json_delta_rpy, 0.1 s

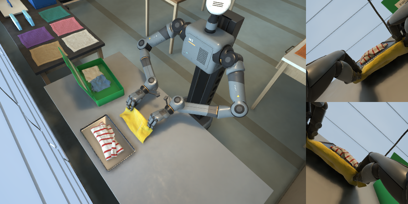R 638 -50 56, 55 2 -84, 84 3 55, 0, tips 14 41 124, 24 50 125, 6 52 126, -13 48 121. L 625 131 72, 55 -5 -83, -83 6 -55, 0, tips 16 -39 124, 24 -51 125, 6 -52 125, -13 -47 121. Base. Camera 1020 594 1106, -40 -45 -80, -77 63 3

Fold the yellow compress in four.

{"right": {"position": {"x": -5.8, "y": -0.6, "z": -3.3}, "rotation": {"roll": 0.3, "pitch": -0.8, "yaw": 0.1}}, "left": {"position": {"x": -5.9, "y": 0.9, "z": -4.2}, "rotation": {"roll": 0.3, "pitch": -1.2, "yaw": 0.0}}}
